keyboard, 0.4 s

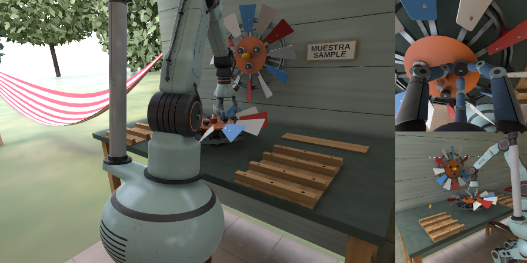R 108 278 1070, 0 100 1, 26 1 -97, 29, tips 0 -22 145, 20 11 146, -19 10 146. Base. Camera 390, -2 31 95, 100 6 0

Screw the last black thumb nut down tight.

> r1 q51 z4 thumb 0 -3 1 middle -3 2 1
